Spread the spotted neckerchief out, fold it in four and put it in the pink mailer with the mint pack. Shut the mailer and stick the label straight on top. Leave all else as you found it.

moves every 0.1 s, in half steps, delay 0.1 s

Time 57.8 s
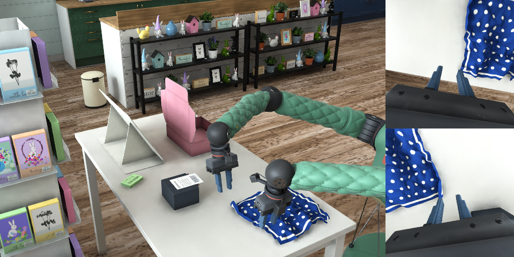C525 R524718577508599485412500452036e584670695 L555718525492598515588500547036e685662497

R538562515520500510500 L553560521480500490500e493500504
R526560510515500506500 L536558514487500492500e485510505
R513554506 L517552507494500496500
R503542503503500501500 L506542504
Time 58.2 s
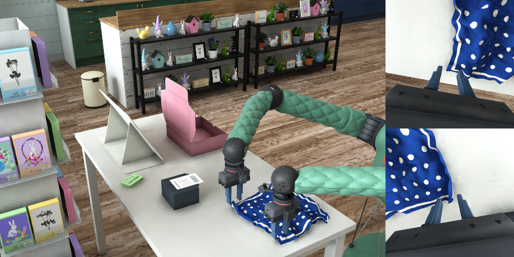C525 R532732580500600500412500452036e585669696 L565732529499600501588500547036e688660496

R501530504 L501530504
R503510503 L503512503
L503506501
R501506502
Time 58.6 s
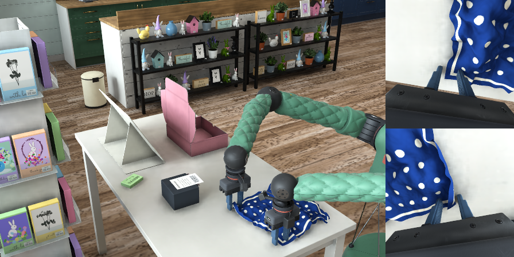C525 R532739580500600501412500452035e584671696 L566738530500600501588500547035e687662495

hold
hold
R501506502498500501465 L501506502498500501464
hold
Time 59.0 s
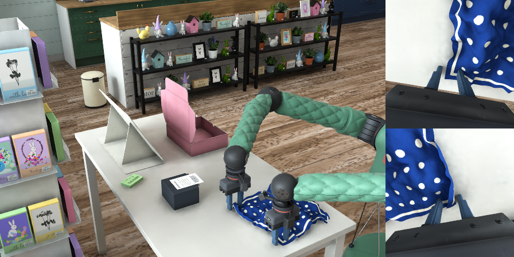C525 R532739580500600501412501452035e584672695 L566738530500600501588499547036e687662496

hold
hold
hold
L500506500
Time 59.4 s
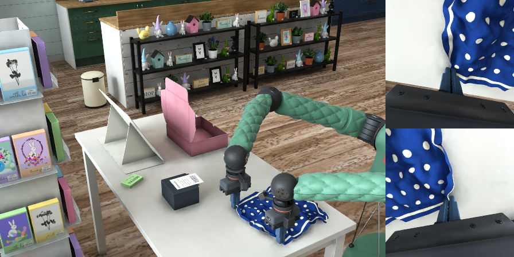C525 R533739580500600500412500452002e584672696 L566738530500600500588500547002e687662496

hold
R498502501 L500502500
R498496501 L500496500
R501486502e501500485 L500486500
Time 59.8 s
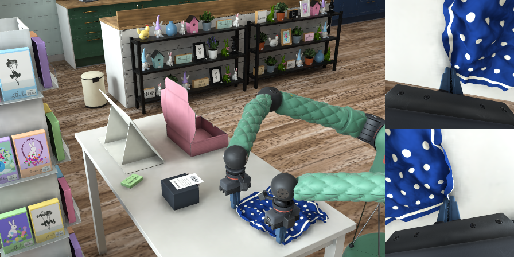C525 R532739580500600500412500452002e584672696 L566738530500600500588500547002e687662496

R503476503 L503474501
R503474503 L503474503
R503484503 L503484503
hold
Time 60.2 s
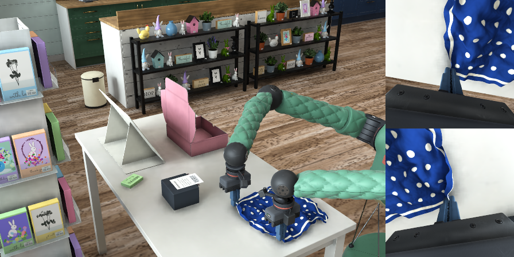C525 R532735580500600500412500452002e585669696 L566735530500600500588500547001e688661496

L501498502
hold
hold
hold
hold
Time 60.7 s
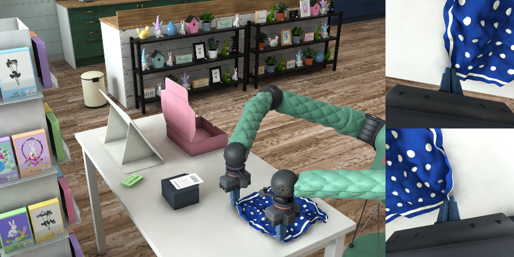C525 R532735580500600500412500452002e585669696 L566735530500600500588500547001e688661496

R511472507497500505500 L509472508497500505500
R521446514497500509500 L519446513495500510500e514476504
R537426524494500513500 L534428520494500513500e528464501
R548426531492500513500 L544424526494500513500e535466497
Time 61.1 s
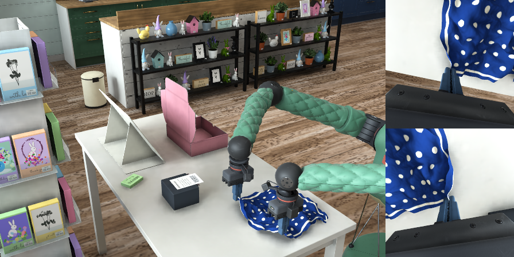C525 R535728582495600498412495452002e586666700 L569728531495600498588505547001e691657496

R556434536492500513500 L552434531492500513500e541470495
R564448540492500513500 L558448536492500513500e544472494
R574460545492500515500 L565462540492500515500e549476490
R579474548492500513500 L571474542492500515500e549480488
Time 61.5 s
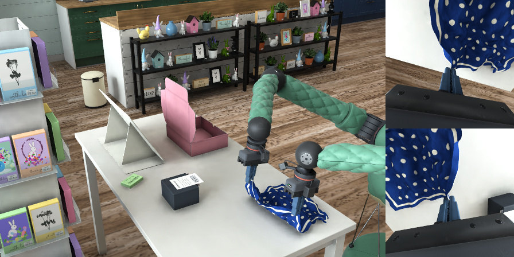C525 R548715590484598492414482453002e591655715 L580715538484598492587518547001e704648494

R581494549494500513500 L573492544492500513500e544486488
R582510551494500513500 L573508544494500513500e541490489
R579528548492500513500 L570526540494500515500
R571538544492500513500 L565538538492500515500
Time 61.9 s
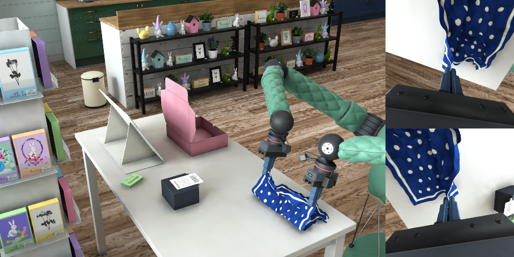C525 R566715601473595486416470454002e596650732 L596715548473595486584530545001e717643492

R563554538494500513500e504510539 L557554534492500513500
R552560531494500513500e502510527 L547560529494500513500
R540560525494500513500 L537560522494500513500
R529552518495500510500 L526552515495500510500e487510498
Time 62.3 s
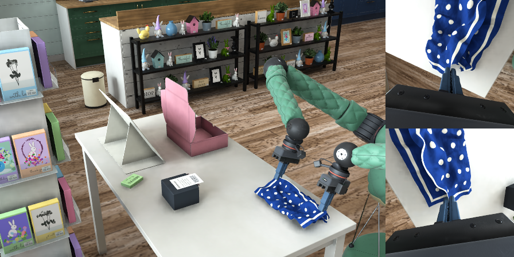C525 R578727609464591481420459456002e598651742 L608727555463591481580541543001e723643489

R521544512496500508500 L518542511496500508500e482510497
R515530508496500506500 L513532508497500505500e482526489
R508514506 L508516504e484526488
Le487516494
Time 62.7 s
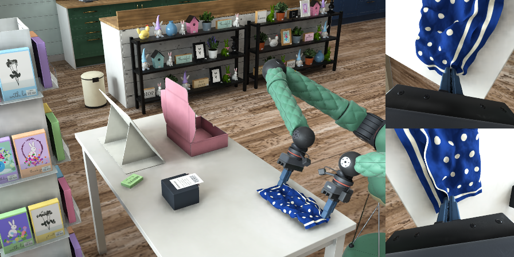C525 R582736611459589478422453458002e598654745 L611736557459589478578546542001e721646488

hold
hold
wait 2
R501498502501500502514 L503498501498500501514
hold
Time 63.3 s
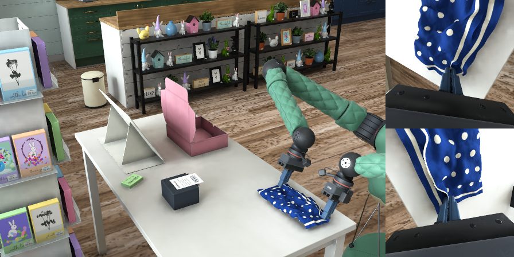C525 R582736611459589478422454458002e597654745 L611736556459589478578546542001e721647487

hold
R502498499
R502496499 L501496502
R508474504 L506474504
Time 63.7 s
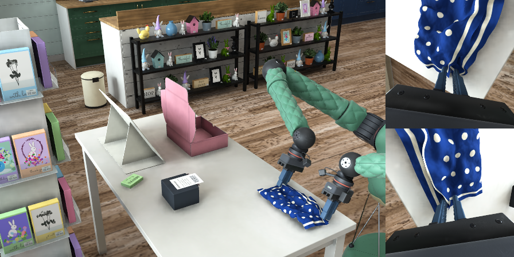C525 R582736611459588478423453457016e597654745 L611736557459588478578547542015e721647487

R515442508 L513442506
R524426503504488501500 L496426499505486496500e503476516
R529428493513468502500 L465428488510466492500e473470532
R524446484518456503500 L434444479513452487500e440476543
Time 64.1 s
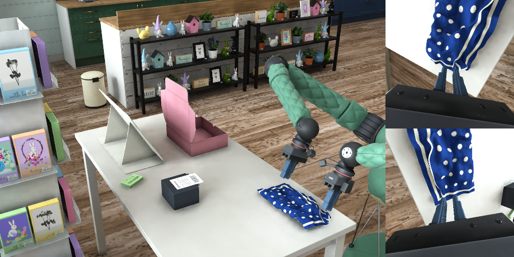C525 R586724611460589478426454451016e600650747 L610724556462590477575544549015e724643489

R522462476520450502500e499490477 L418462474514446485500e420486545
R523468474522446503500e495492472 L411468472516442484500e412492547
R523468474520446504500e493494471 L415468471515442487500e412498547
R526470470520446504500 L422470475515442487500e414504545
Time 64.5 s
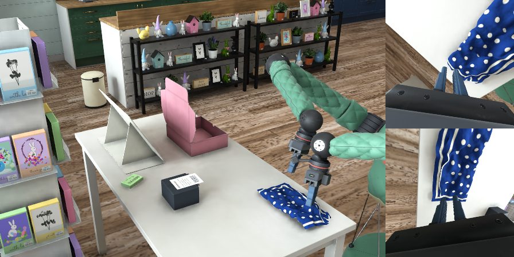C525 R591716606466591477452463420016e602647744 L592716550483596477552529580015e710639498

R527472462522446503500 L431472480517442486500e416510544
R530486442522446503500 L452484488515442487500e428514538
R532496422522446503500 L474496498514442485500e442516529
R532500412520448504500 L489502504514444485500e452518520
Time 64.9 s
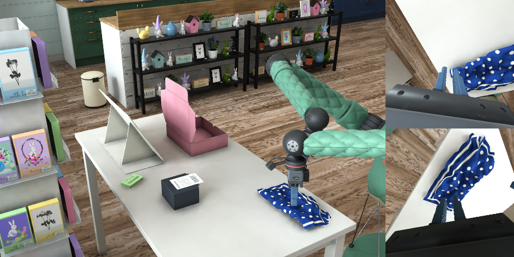C525 R597713596473594480490477403016e600644733 L579712547503599485514514598015e695639507

R535500409520446504500 L492502507517442486500e457520516
R533502414520448504500 L492502509515444487500
R529502421518454503500 L492500509513450487500
R525502433516460503500 L492498509511458490500
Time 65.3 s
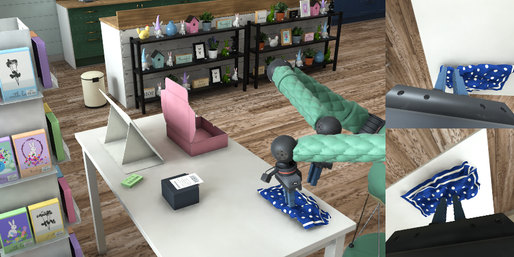C525 R604713576477596486529493405016e598644711 L576713548517599501472503596015e688641510

R519500450511468503500 L494500506510466491500
R512498471507480502500e497510457 L498500507506480494500
L499498504
R503496501
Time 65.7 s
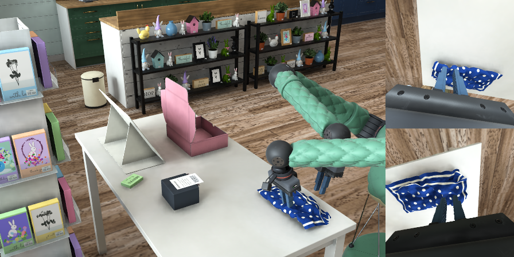C525 R607714566478597489548501412016e597645696 L575714549521597512453500588015e685643510

L501494504498500501500
hold
R501498502500500500537 L503498501500500500524
R504514492 L520516498
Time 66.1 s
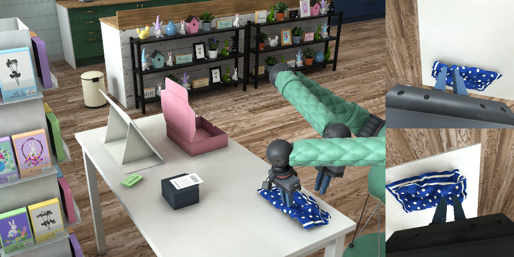C525 R607714566478597489548501412016e598645696 L575714549521597511453500588015e685643510

R509540476 L546540491e516542453
R511560463 L565558485e528548438
R514564458 L570566483
R511562469 L556564490
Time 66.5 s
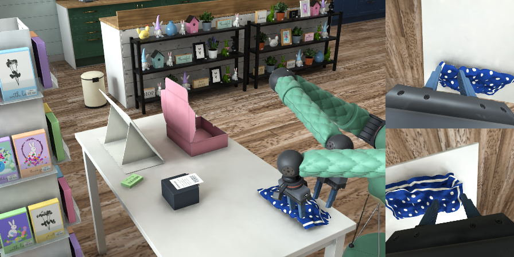C525 R608722561478597489548501412053e596648689 L584722547521597512453500588039e691648502

R507564483e486536464 L537562496
R503554495e488530477 L515552501
R502538499e489526485 L505538503
R501520502 L503520503
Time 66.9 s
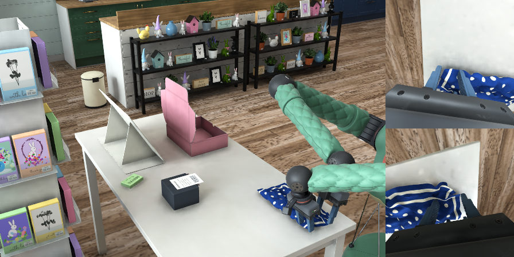C525 R610736556478597489548501412053e595653682 L592736546521597512453500588039e696653496

R501506504
R501506502
hold
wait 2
R501506502499500498490 L500504500500500500460
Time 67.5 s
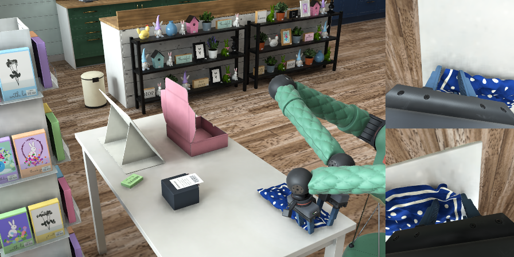C525 R610738556478597489548501412053e594654681 L592738546521597512453500588039e695654495

R501506502497500499490
R501506502497500499490
R501506502500500500490 L501504504
R501506502499500498490
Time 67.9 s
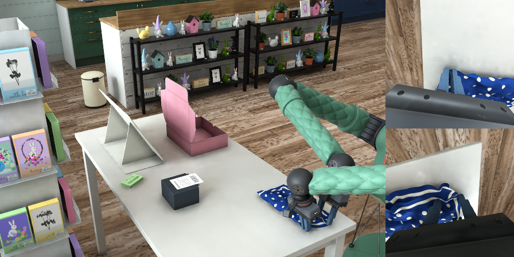C525 R610738556478597489548501412043e594654682 L592738545521597512453500588002e696654495

R501506502497500499490
R501506502497500499490
R501506502500500500490
R503506501500500500490
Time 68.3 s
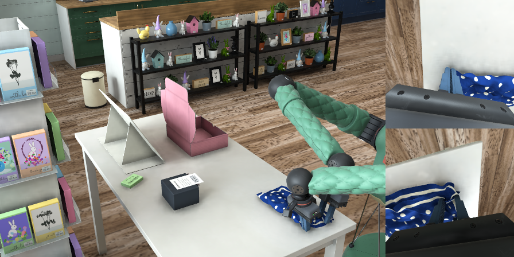C525 R610738556478597489548501412022e594654682 L592738545521597511453500588002e695654495

R502506499497500499490
R501506502497500499492
R501506502497500499494
hold
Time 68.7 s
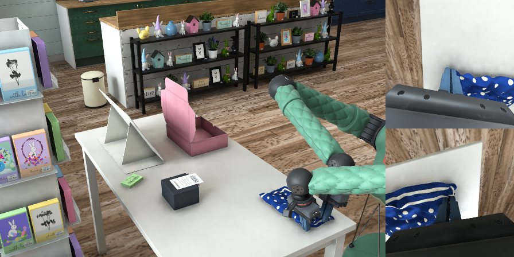C525 R610738556478597489548501412003e594654682 L592738545521597511453500588002e695654495

hold
R501506502500500500500
hold
hold
hold
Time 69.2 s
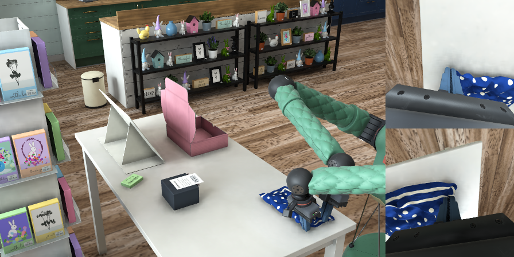C525 R610738556478597489548501412003e594654682 L592738545521597511453500588002e695654495

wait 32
R501504502 L502500506
R501498502 L502494506
R503490501500500500495 L501486504
R503478501 L501476502
R503474501 L503474501
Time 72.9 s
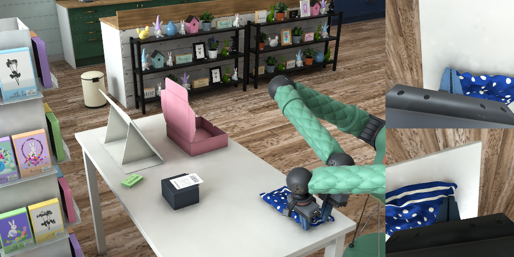C525 R610737556478597489548501412002e594654682 L592737545521597512453500588002e696654495

R501484504 L503484503
hold
L499498503
hold
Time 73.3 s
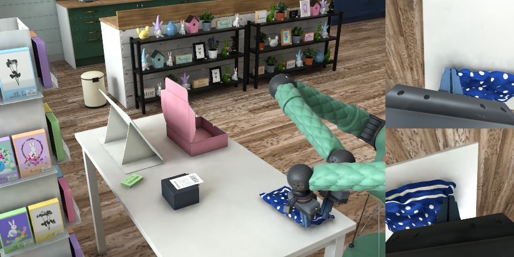C525 R610734556478597489548501412002e595653683 L592734546521597512453500588002e696653495

hold
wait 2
R495472512495500497500 L496472514495500497500
R491446524492500494500e493498542 L490446526492500496500e470474537
R483430539489500493500e494494559 L480428542488500495500
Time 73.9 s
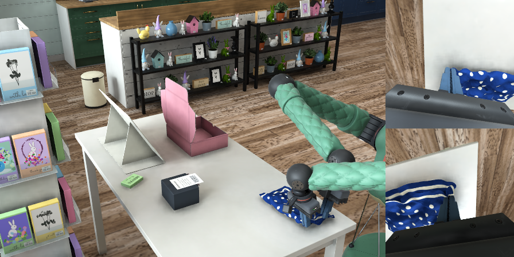C525 R609733557479597488548499412002e594653685 L592733546522597511453501588002e696651497

R480426549489500493500 L477426552488500495500
R475434559489500493500 L470436562487500494500
R469446565487500494500 L465446572487500494500
R463462575487500494500e486526599 L460462583487500494500
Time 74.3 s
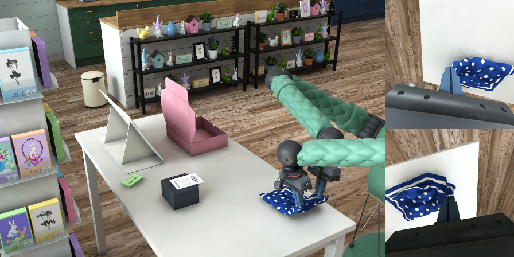C525 R606719565483597481548491413002e593651701 L587719555525597504453509588002e688642509

R463476581489500493500e488532600 L457476588487500494500
R463492581489500493500e488542599 L458492589488500495500
R463508579489500493500e488552599 L458508589488500495500
R464524577489500493500e490560594 L458524583488500495500
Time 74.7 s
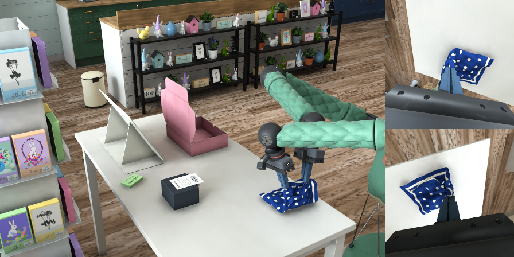C525 R596713583489595471547480414002e592656724 L577713575530595494454520586002e674638527

R467540572489500493500e491566589 L462540578488500495500
R472552562489500493500e492568578 L467552567488500495500
R477558552489500493500e494566567 L472560557488500495500
R483562539490500495500 L480560542491500497500
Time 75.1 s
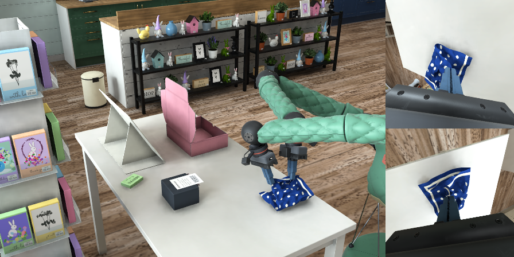C525 R588721599494593463546470416002e591668745 L567721592534593485455530584002e660642544

R490554526492500496500 L488554529492500496500
R495542516495500497500 L492542520493500498500e460534538
R497530511495500497500 L494532515e469528533
R500516506 L498514507498500501500e477524520
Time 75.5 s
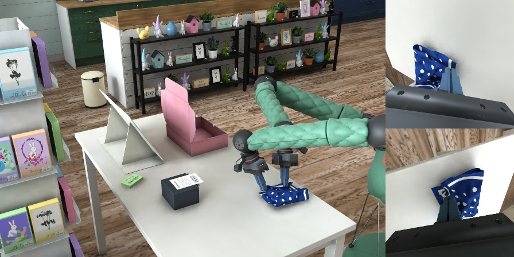C525 R585733606497591458544463418002e590678755 L563734600537590479456537582002e651648554

R503504501
hold
hold
hold
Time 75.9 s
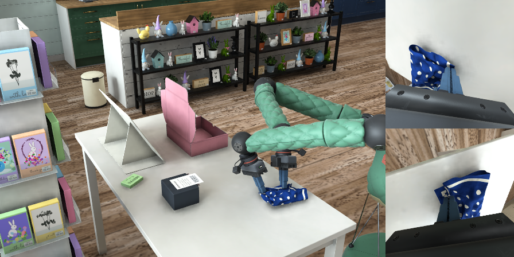C525 R585736607498590456544462419002e590680756 L563736601537590478456538581002e650648555

hold
hold
R503496497 L503496497
hold
L501496497
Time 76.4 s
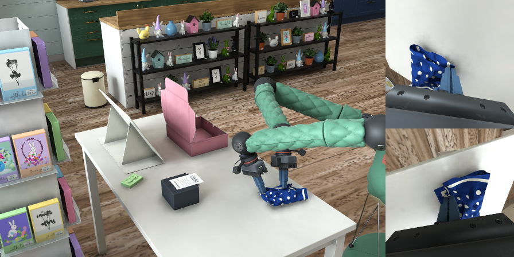C525 R584736607498590456544462419002e590680756 L563736601537590478456538581002e650648555

R504498499
hold
R504498499500500500514 L502498499500500500514
hold
hold
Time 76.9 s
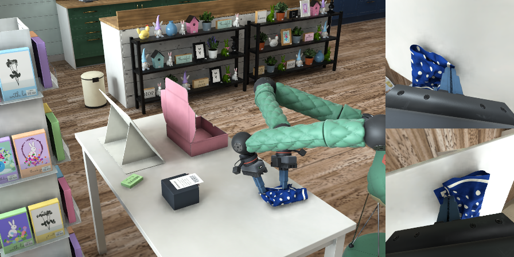C525 R585736607498590456544462419004e590680756 L563736601537590478456538581002e650649555

hold
R503490501 L500478500
R503478503 L495446504
R504468505 L489418504499502504500
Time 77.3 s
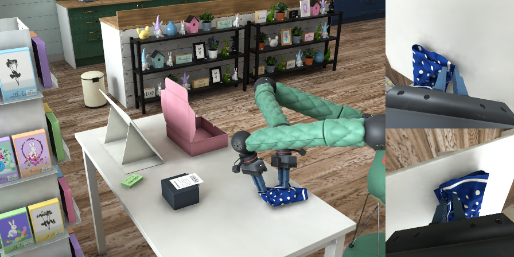C525 R585735607498590456544462419016e590680756 L562733601537590478456538581016e650648555

R502462506 L484402501501502515500
R502460506e503492501 L479412494504504526500e523468499
R503460503e504488501 L478434484506506538500
R502458499503500501500 L478450478505508547500
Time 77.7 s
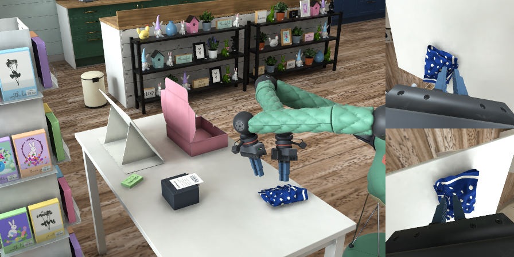C525 R585728608498590456544462419016e592678757 L558716601527594478454533582016e656640556

R503456495505500503500 L477456476505508549500
R501460485509500503500 L477454476505508549500
R503468472516500503500 L478452471505508549500
R503478463518498505500 L493460447505508541500
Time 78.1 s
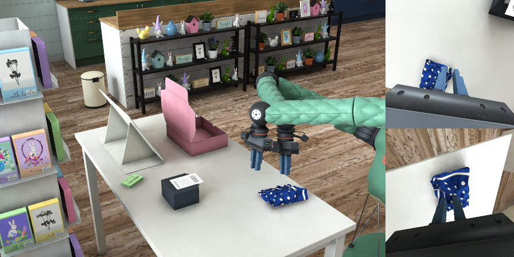C525 R585719606496592461545467417016e592672754 L552705595487597481451510587016e668631546

R502486460519498506500e488466424 L517472410502504527500e558492426
R502492460518500505500e490468425 L536482383502502514500e560500420
R503492463516500505500e492474429 L545490378
R502494466516500505500e493480433 L549494379500500500500
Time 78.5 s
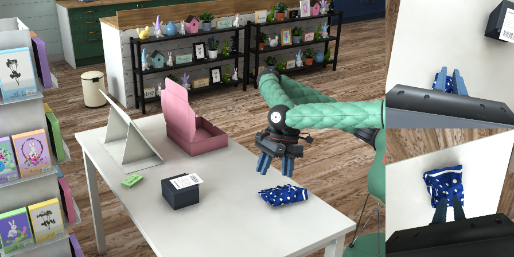C525 R585717598493596474546480414016e591664740 L557700575469594484453500588016e684626531

R503494470514500504500e494482437 L546496384
R502496474514500504500 L545496386
R502494474512500505500 L544496391e541554413
R503494476510498505500 L539496401e535560419
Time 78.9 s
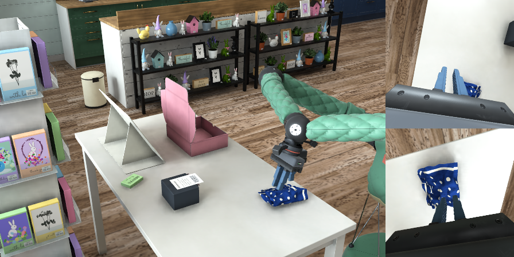C525 R585716591490598485547491412016e591658727 L566699550469594484453500588016e699628514

R501494479509498503500 L533498414e529538446
R501494483509500501500 L528494432
R500496487507500502500 L521494449
R502496493505500503500 L514496466
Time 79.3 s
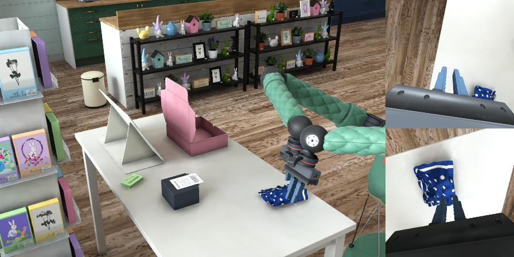C525 R585715586488599492548499412016e591655718 L573699532470594484453500588016e709636500

R501496497
L502496499
L501496504
hold
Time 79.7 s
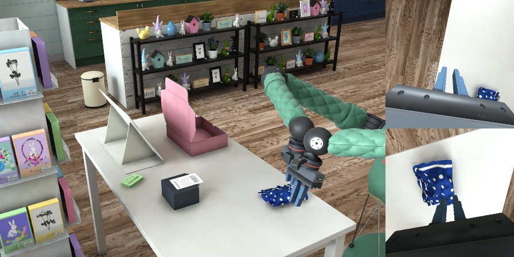C525 R585715585487599494548500412016e592654715 L575699528470594484453500588016e712638498

hold
hold
R501498504 L501496504
L502496506
hold
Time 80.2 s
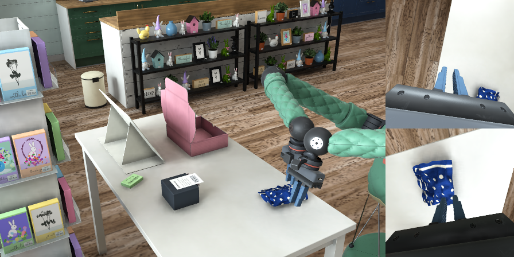C525 R585715585487599494548500412016e592654715 L575699528470594484453500588016e712638498

hold
hold
R501496504500500500526
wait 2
R501498502
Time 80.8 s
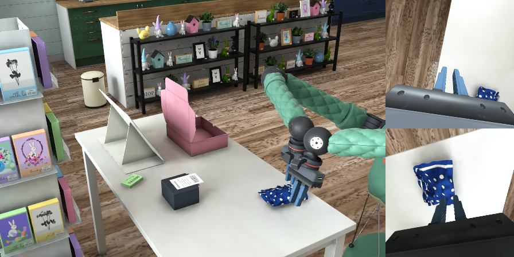C525 R585715586487599494548500412028e592654716 L575699529470594484453500588016e712638498

hold
hold
R503512503500504500500
R505540503500512500500
R505562503500514500500e487522487
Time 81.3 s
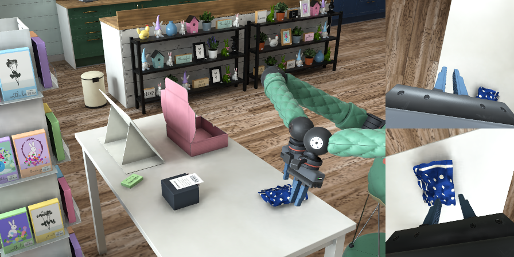C525 R585716586487599494547501412042e592654715 L575699529470594484453500588016e712638498

R505570503498512501500
R503564503498508501500
R503556503
R501544504
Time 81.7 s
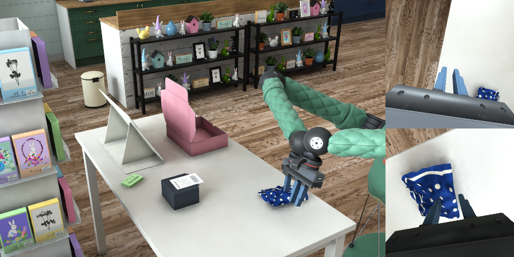C525 R586729586487599495539500408042e589659714 L575699529470594484453500588016e712638498

R501530502
R501518502e494512489
hold
hold
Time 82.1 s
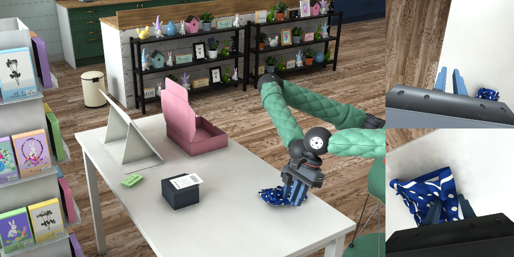C525 R586738586487599495538500408042e588661713 L575699529470594484453500588016e712638498

hold
hold
R503506501500500500460
R503506501500500500490
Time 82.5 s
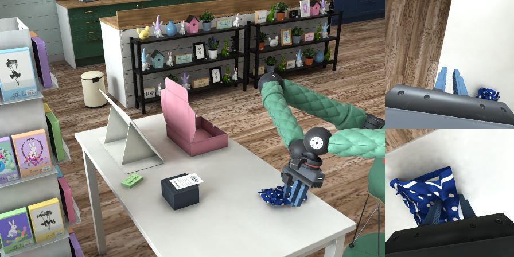C525 R586738586487599495538501408042e588661713 L575699529470594484453500588016e712638498

R501506502497500499460
R501506502497500499490
R501506502499500498490
R501506502500500500490
